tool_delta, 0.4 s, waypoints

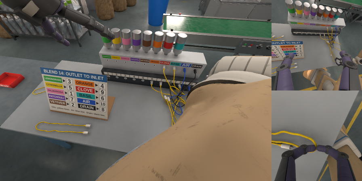R 247 671 119, -21 98 0, -3 0 -100, 1, tips 0 -10 130, 0 7 131. L -135 150 289, 33 82 48, 94 -25 -22, 126, tips 0 75 146, 0 -74 147. Base. Head -45 52. Camera 704, 0 79 61, 100 0 0

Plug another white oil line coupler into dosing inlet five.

R365489531511500552499t500504498i500496498 L500500500500500500500 B500500500
